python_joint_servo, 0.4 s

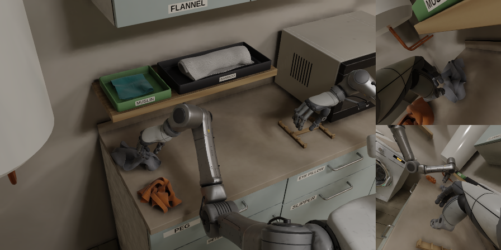R joints 56 44 -26 86 112 -80 -50, 673 -136 124, -2 37 -93, -6 93 37, 44, tips 14 21 135, 25 81 135, 7 81 136, -12 82 132. L joints 46 12 11 85 -34 -106 63, 709 439 94, 20 5 -98, -19 -98 -9, 12, tips 16 -37 134, 25 -65 136, 6 -64 135, -11 -65 132. Torso joints 663. Base. Camera -330 543 996, 78 -18 -61, -23 -97 -1
right.servo_j([0.969, 0.765, -0.459, 1.501, 1.946, -1.396, -0.873])
right.gripper.move(0.044)
right.move_thumb(0.014, 0.021, 0.135)
right.move_index(0.025, 0.081, 0.135)
right.move_middle(0.007, 0.081, 0.136)
right.move_ring(-0.012, 0.082, 0.132)
left.servo_j([0.811, 0.204, 0.192, 1.478, -0.591, -1.853, 1.091])
left.gripper.move(0.012)
left.move_thumb(0.016, -0.037, 0.134)
left.move_index(0.025, -0.065, 0.136)
left.move_middle(0.006, -0.064, 0.135)
left.move_ring(-0.011, -0.065, 0.132)
torso.move(0.663)
base.move(0.000, 0.000, 0.000)

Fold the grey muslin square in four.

right.move_thumb(0.014, 0.020, 0.135)
right.move_ring(-0.012, 0.081, 0.132)
left.servo_j([0.798, 0.203, 0.207, 1.473, -0.583, -1.840, 1.103])
left.gripper.move(0.030)
left.move_thumb(0.015, -0.026, 0.134)
left.move_index(0.025, -0.075, 0.136)
left.move_middle(0.007, -0.075, 0.135)
left.move_ring(-0.011, -0.076, 0.132)
